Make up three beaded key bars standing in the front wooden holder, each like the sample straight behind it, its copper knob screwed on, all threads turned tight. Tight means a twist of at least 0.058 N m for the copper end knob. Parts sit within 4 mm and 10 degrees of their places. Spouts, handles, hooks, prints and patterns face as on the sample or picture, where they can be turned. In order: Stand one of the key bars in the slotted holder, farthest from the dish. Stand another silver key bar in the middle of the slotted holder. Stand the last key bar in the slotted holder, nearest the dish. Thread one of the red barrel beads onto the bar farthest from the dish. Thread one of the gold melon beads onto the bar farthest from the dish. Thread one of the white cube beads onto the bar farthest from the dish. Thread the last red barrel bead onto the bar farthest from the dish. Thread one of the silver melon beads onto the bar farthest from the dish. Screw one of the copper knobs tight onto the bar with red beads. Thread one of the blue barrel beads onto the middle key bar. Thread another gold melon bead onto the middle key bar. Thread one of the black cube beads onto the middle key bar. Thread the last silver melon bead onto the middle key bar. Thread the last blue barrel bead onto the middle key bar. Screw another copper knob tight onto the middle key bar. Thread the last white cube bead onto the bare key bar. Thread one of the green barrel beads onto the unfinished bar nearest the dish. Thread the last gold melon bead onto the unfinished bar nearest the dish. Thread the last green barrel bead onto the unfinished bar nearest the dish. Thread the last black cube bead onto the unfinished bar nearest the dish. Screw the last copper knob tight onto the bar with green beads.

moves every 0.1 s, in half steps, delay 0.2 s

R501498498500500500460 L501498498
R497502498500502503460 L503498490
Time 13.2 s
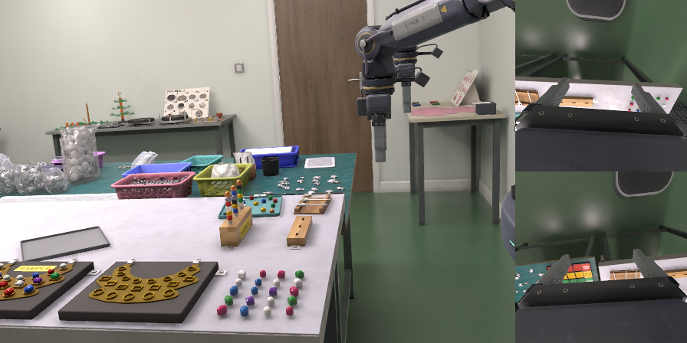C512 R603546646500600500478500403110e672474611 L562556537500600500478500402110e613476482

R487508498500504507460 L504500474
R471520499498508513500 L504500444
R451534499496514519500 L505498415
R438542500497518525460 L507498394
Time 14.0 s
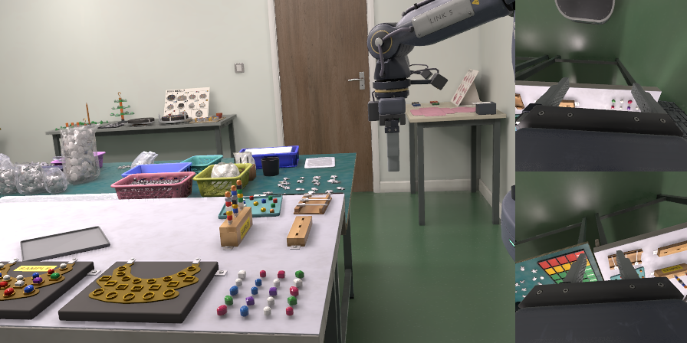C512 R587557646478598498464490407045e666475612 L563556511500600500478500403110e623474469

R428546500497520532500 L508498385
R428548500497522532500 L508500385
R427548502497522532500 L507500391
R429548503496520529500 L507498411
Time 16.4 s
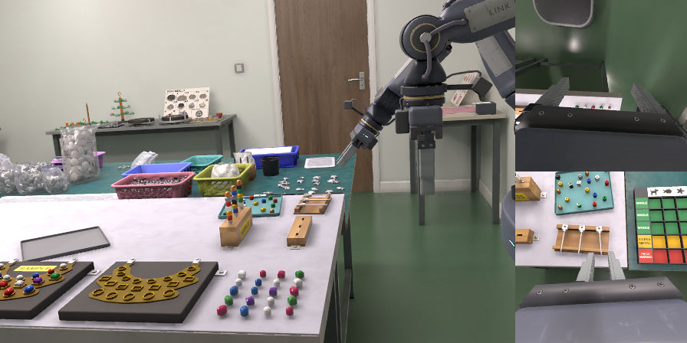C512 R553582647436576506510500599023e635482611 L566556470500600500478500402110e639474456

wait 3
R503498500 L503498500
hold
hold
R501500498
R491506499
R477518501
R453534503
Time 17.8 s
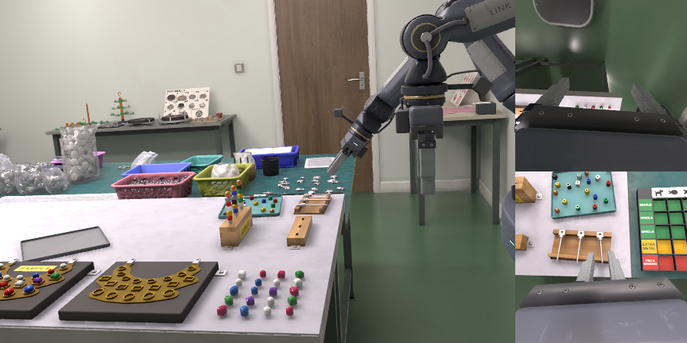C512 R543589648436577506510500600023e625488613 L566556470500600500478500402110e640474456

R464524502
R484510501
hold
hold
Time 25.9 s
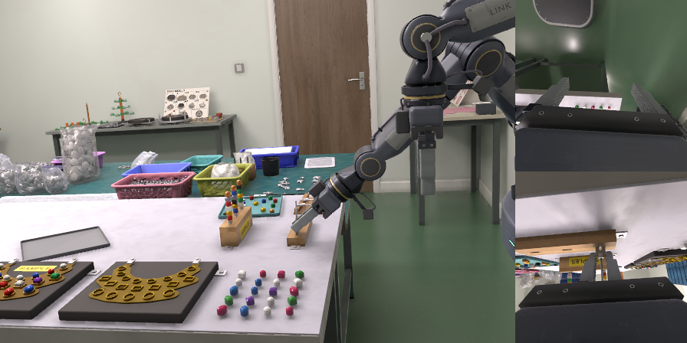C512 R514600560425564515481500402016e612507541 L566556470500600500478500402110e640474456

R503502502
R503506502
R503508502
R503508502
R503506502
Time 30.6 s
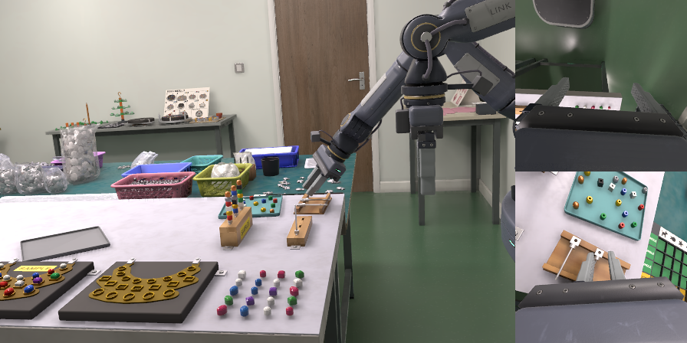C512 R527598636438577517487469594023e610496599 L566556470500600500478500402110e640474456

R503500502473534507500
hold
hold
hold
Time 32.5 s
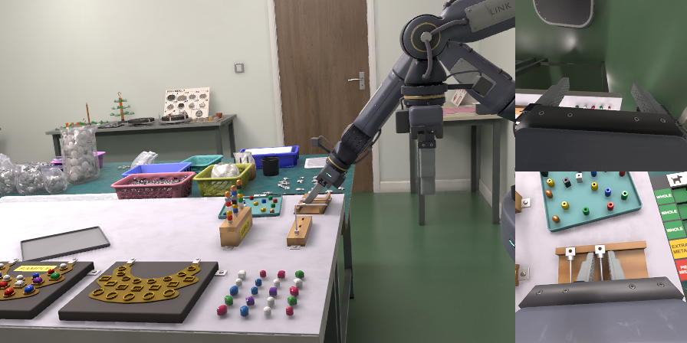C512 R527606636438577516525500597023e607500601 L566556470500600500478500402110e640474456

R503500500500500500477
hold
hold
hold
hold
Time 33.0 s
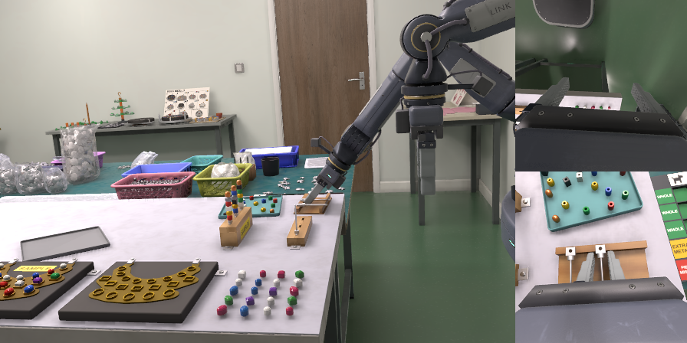C512 R527606636438577516525500597017e607500601 L566556470500600500478500402110e640474456

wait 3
R503476500
R503454500
R503444500
R503450500504494501500
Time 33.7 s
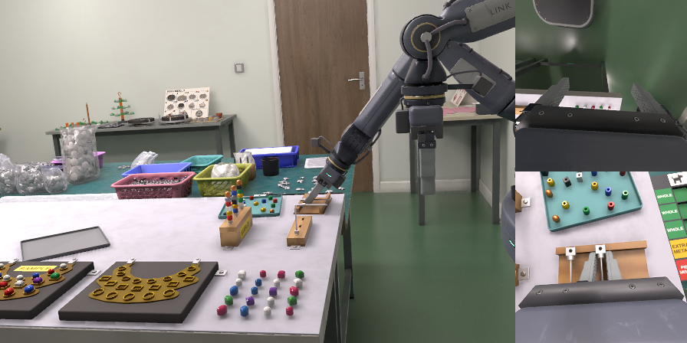C512 R527604636438577516525500597016e607499601 L566556470500600500478500402110e640474456

R500466500529464494500
R502484501555432485500
R500494500567416482500
R502494501570414481500
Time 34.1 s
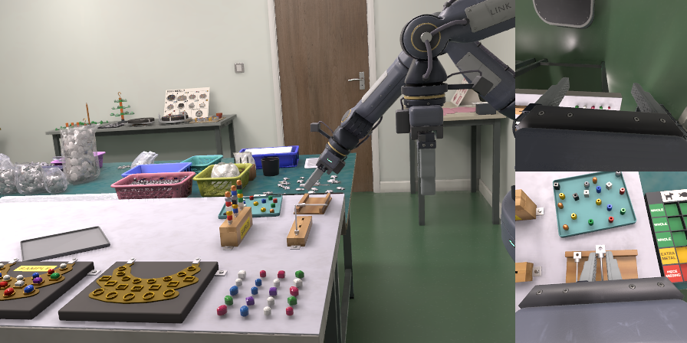C512 R527594636438577516515491599016e611494596 L566556470500600500478500402110e640474456

R503494500570414481500
R503494500570414481500
R503496500568414480500
R503496500567414482500
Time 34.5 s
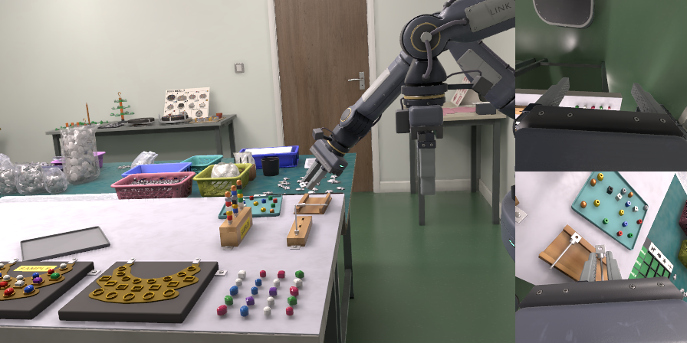C512 R527593636438577516454447571016e613493601 L566556470500600500478500402110e640474456

R503494500570412481500
R502494501570414481500
R501494498570414481500
R501494498564420482500
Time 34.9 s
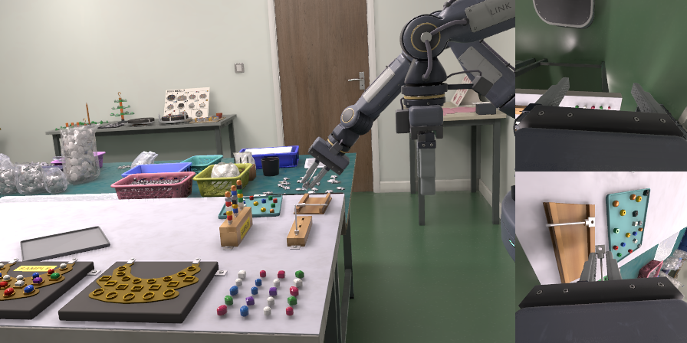C512 R527593636438577516422437497016e616493606 L566556470500600500478500402110e640474456

R501496488543448489500
R495498472520476497500
R492500445513484502500
R488500425518482503500
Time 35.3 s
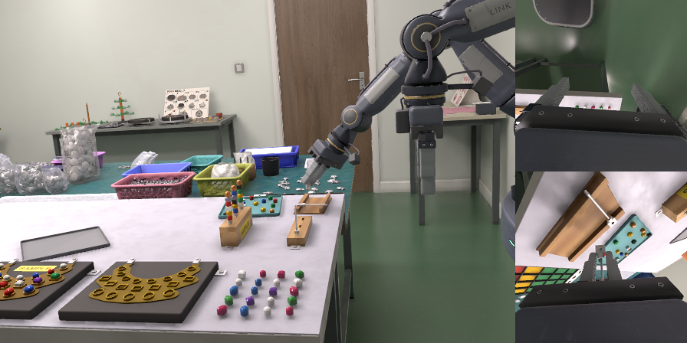C512 R527592635438577516435462434016e617492608 L566556470500600500478500402110e640474456

R486500406522478504500
R484502402522478504500
R484502400522476504500
R484502402522476504500
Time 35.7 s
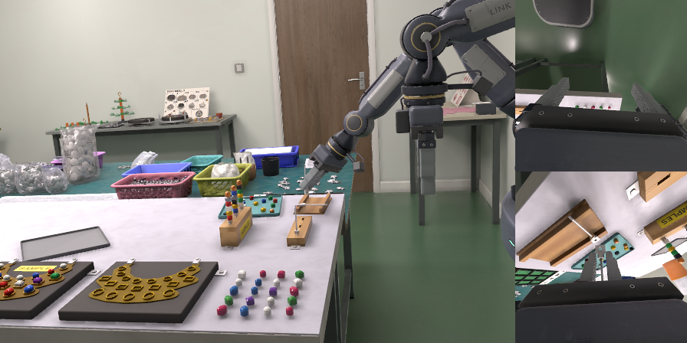C512 R524592620434574517446470421016e614491597 L566556470500600500478500402110e640474456

R484502400522476504500
R485502398522476504500
R484502402522476504500
R487502409522478504500
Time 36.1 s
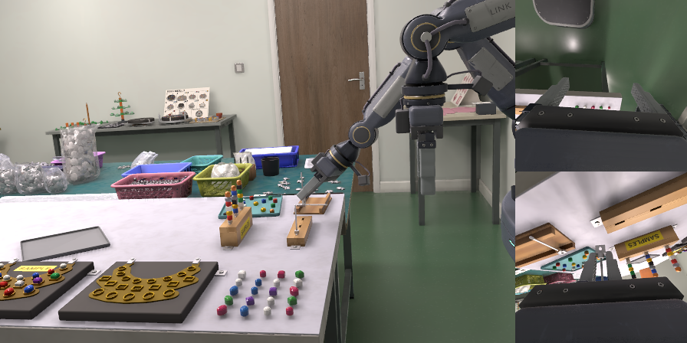C512 R520593599429569516462483409016e611492578 L566556470500600500478500402110e640474456

R489502423518482503500
R492504443513486502500
R497512470
R500518490502496501500
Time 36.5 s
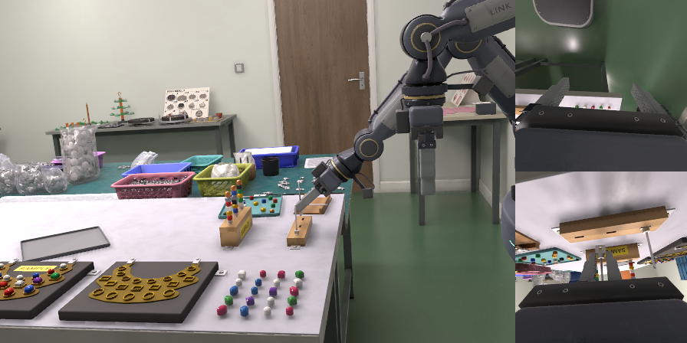C512 R517594579425565515478497403016e612496559 L566556470500600500478500402110e640474456

R502512501
hold
hold
hold
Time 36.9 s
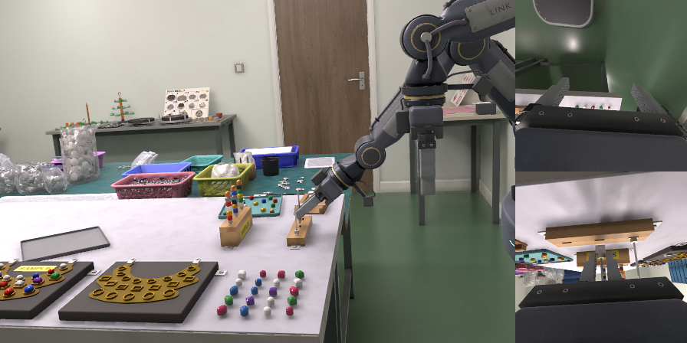C512 R517597575424564514482500402016e610499556 L566556470500600500478500402110e640474456

R502502501
R502504501
R502506501
R503508500
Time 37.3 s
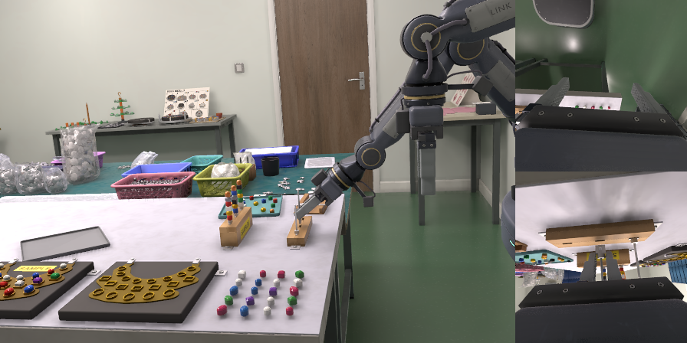C512 R517597575424564514482500402016e610499556 L566556470500600500478500402110e640474456

R503508500
R503508502
hold
R503504502
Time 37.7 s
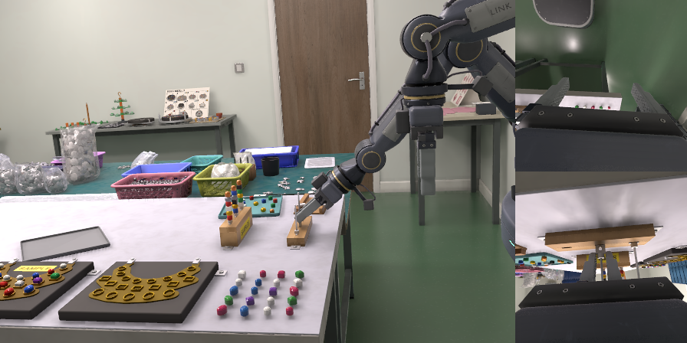C512 R517599575424564514482500402016e609500556 L566556470500600500478500402110e640474456

hold
R504504501
hold
hold
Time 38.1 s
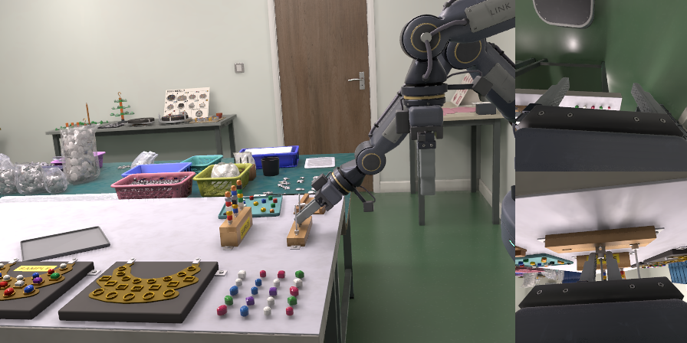C512 R516600575424564514482500402016e609501556 L566556470500600500478500402110e640474456

R504502501
R503506502
R503508502
R503506500
R503504500
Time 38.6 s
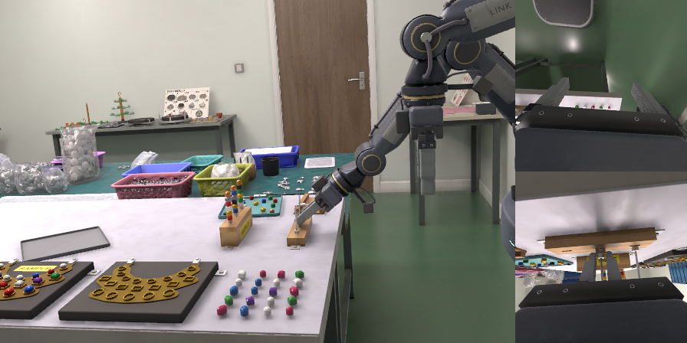C512 R516601575424564514482500402016e608502556 L566556470500600500478500402110e640474456

hold
hold
R504498501500500500510
R504498501500500500507
hold
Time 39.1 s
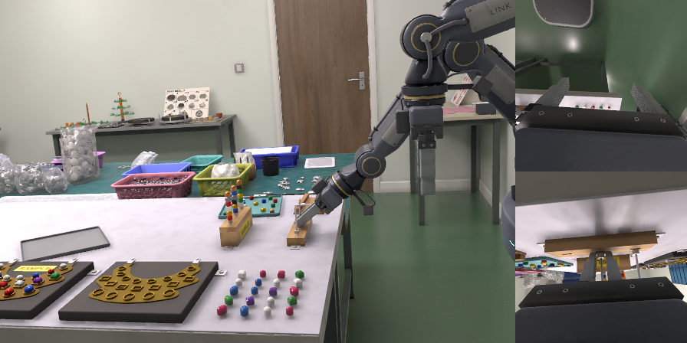C512 R516602575424564514482500402016e608502556 L566556470500600500478500402110e640474456

hold
hold
R510490500
R522482501500502500500
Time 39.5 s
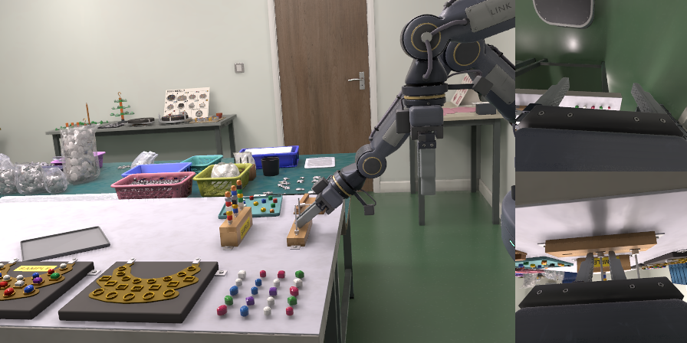C512 R517602575424564514482500402023e608502555 L566556470500600500478500402110e640474456

R531478508496504499500
R535480520493508500500
R535486545487516498500
R534488562481522499500
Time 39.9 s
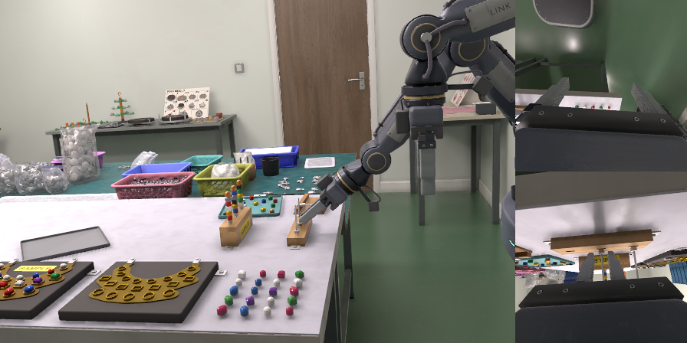C512 R520599575425564514480499402023e611499556 L566556470500600500478500402110e640474456

R535490575477524498500
R536492580475524497500
R525492582476526495500
R510494586478526496500
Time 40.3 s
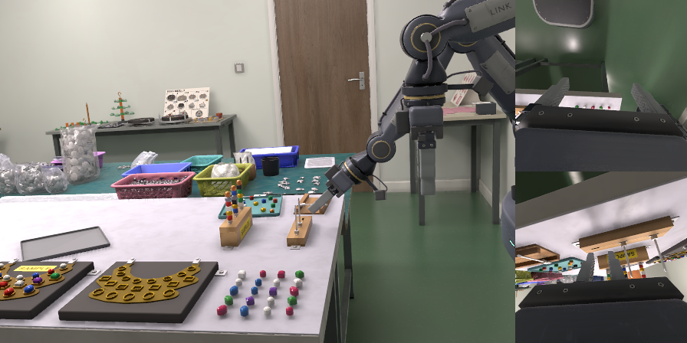C512 R527597587428567517467487407023e613492567 L566556470500600500478500402110e640474456

R493498589477526498500
R481500592475526497500
R476498589477526498500
R478498578480524498500
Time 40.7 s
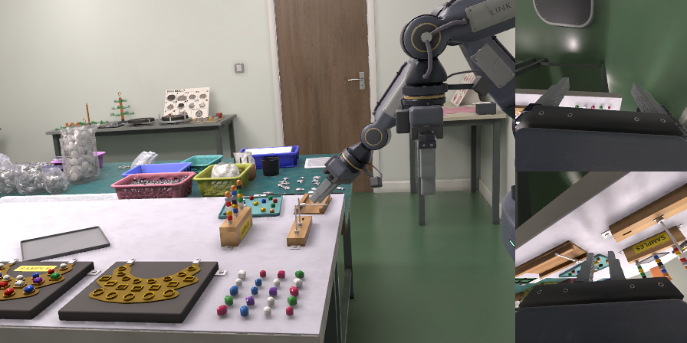C512 R530596605433572518449473418023e614490584 L566556470500600500478500402110e640474456

R485498558484516498500
R490500537486516499500
R496500516467540508500
R499502504444570516500
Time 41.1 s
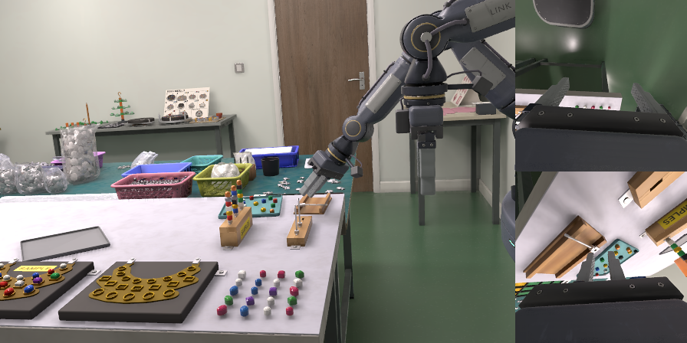C512 R524596621438576517436463433023e612493596 L566556470500600500478500402110e640474456

R503504500432584520500
R501502498432586520500
R503502500432586520500
R503502500432586520500
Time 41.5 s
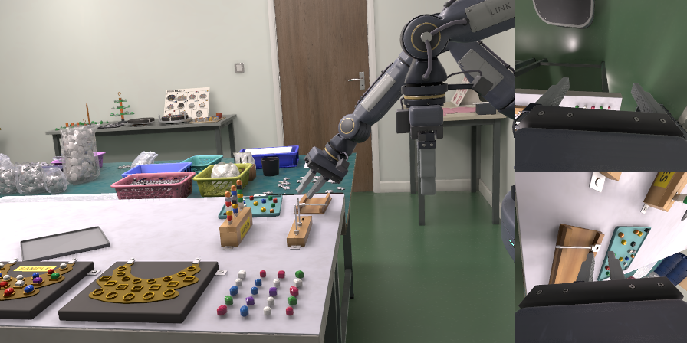C512 R524597623438577517422441483023e611494597 L566556470500600500478500402110e640474456

R502504501432586520500
R500502500433584521500
R503502500432586520500
R504502501432586520500
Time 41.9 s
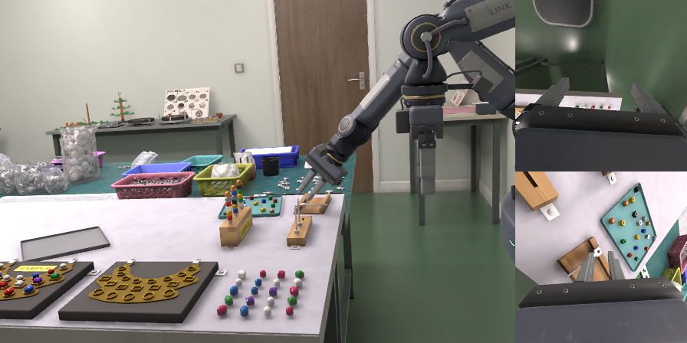C512 R524597623438577517445442560023e610495594 L566556470500600500478500402110e640474456

R501502498430586521500
R502504501437580519500
R502502501459550512500
R503498500485518504500
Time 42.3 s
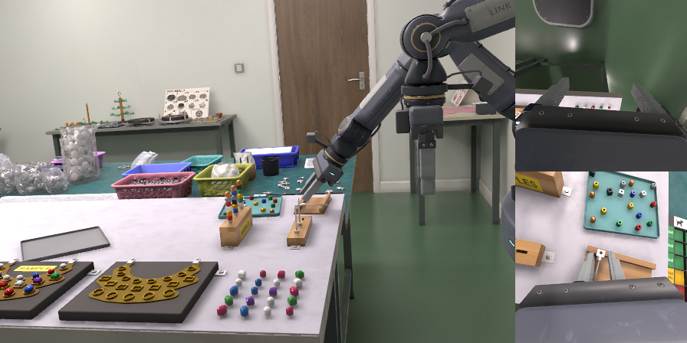C512 R524598623438577517504481598023e608496590 L566556470500600500478500402110e640474456

R503498502
hold
hold
hold
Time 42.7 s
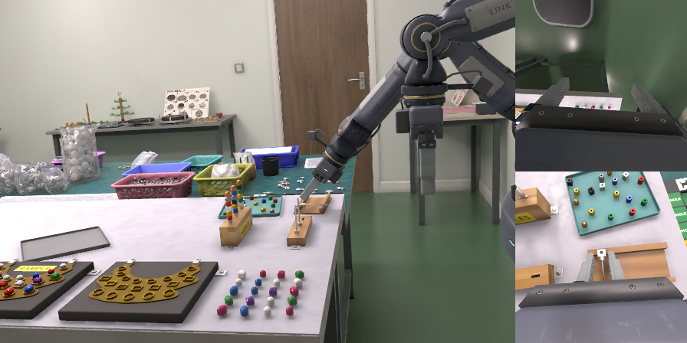C512 R524599623438577517527500596023e607497587 L566556470500600500478500402110e640474456

R503504500
R503512500
R503524502500498500500e493510527
R503530502500496500500e485518514
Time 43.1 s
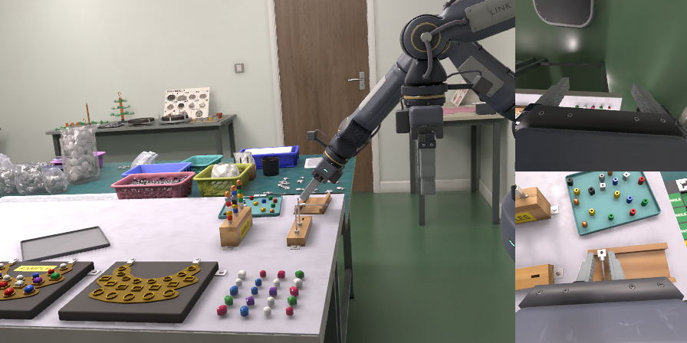C512 R524599623438577517527500596023e607497587 L566556470500600500478500402110e640474456

R502526501e482520497
R502516501e487516491
R503508500e492508494
Re498502499
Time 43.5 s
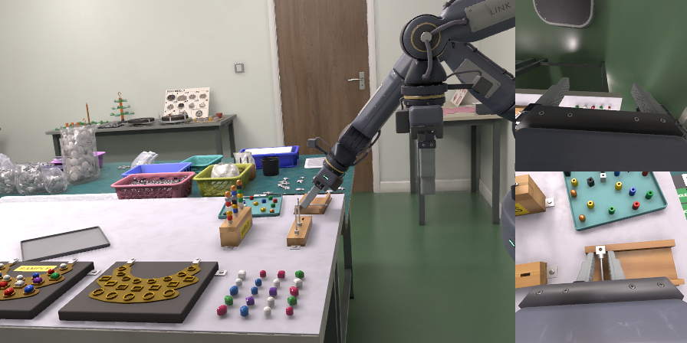C512 R524605623438577516525500597023e605500590 L566556470500600500478500402110e640474456

hold
R502500501500498500477
hold
hold
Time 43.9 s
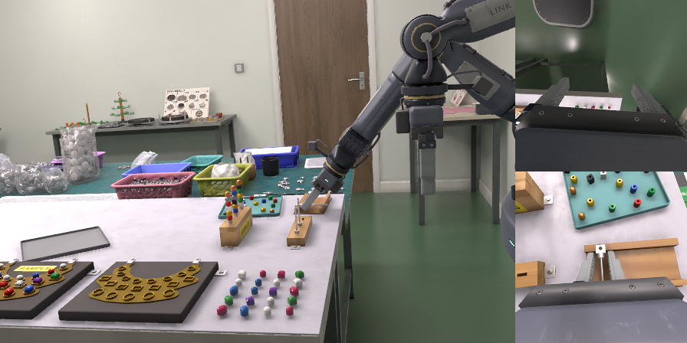C512 R524606623438577516525500597023e604501589 L566556470500600500478500402110e640474456

hold
hold
R503498500
hold
